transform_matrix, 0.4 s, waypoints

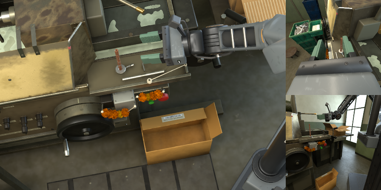R 10 597 1064, -59 79 -16, 79 61 8, 50. Camera -461 198 2188, 29 27 -92, 57 -82 -6
matrix: -0.161 0.791 -0.590 0.010 0.079 0.606 0.792 0.597 0.984 0.081 -0.160 1.064; gripper: 0.050

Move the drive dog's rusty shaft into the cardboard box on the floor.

matrix: -0.008 0.872 -0.489 0.002 -0.010 0.489 0.872 0.626 1.000 0.012 0.005 1.062
